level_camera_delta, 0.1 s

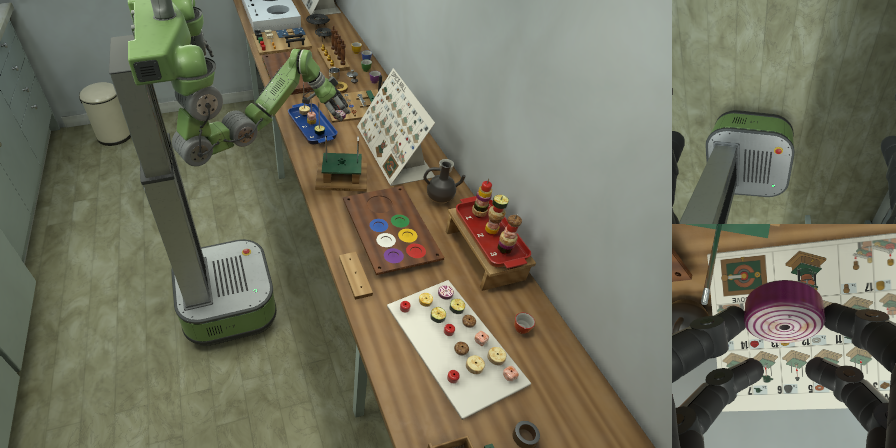R 24 1021 1605, 57 82 9, -18 1 98, 43, tips 18 -29 146, 18 30 147, -18 22 145, -18 -22 145. L -672 1133 2261, 0 100 0, 93 0 37, 126, tips 18 74 147, 18 -74 147, -18 -74 147, -18 74 147. Base. Camera 2141, 0 71 70, 100 0 0

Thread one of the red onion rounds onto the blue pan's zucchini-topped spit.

R500500500500500500486t500505499i500493499m500500500r500500500 L500500500500500500500 B498526500
